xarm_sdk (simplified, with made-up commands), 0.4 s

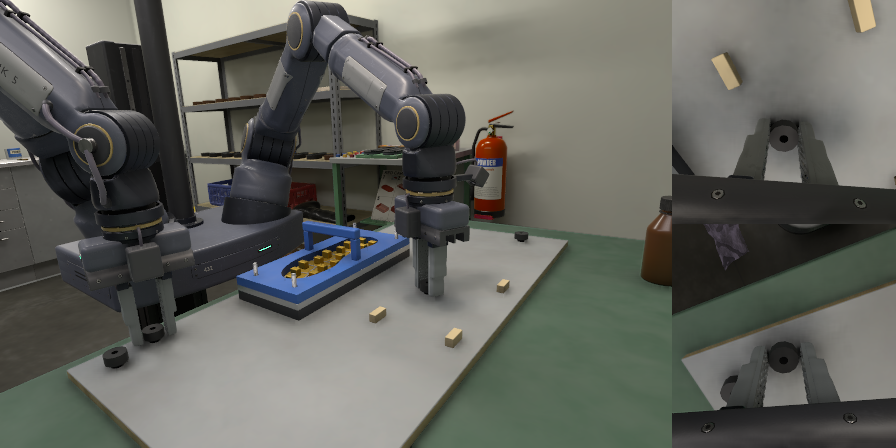R 359 -276 28, 0 0 -100, 26 96 0, 28. L 576 21 27, 0 0 -100, 88 -47 0, 23. Base. Camera 831 -477 266, -62 74 -25, 77 63 -6
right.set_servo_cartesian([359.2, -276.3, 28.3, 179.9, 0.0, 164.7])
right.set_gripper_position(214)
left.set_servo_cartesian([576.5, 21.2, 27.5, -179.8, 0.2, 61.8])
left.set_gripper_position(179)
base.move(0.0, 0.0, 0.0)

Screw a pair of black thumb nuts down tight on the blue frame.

right.set_servo_cartesian([359.2, -276.7, 33.3, 179.9, 0.0, 164.7])
right.set_gripper_position(3)
left.set_servo_cartesian([577.1, 21.6, 32.5, -179.8, 0.2, 61.9])
left.set_gripper_position(0)
base.move(0.1, 0.0, 0.0)
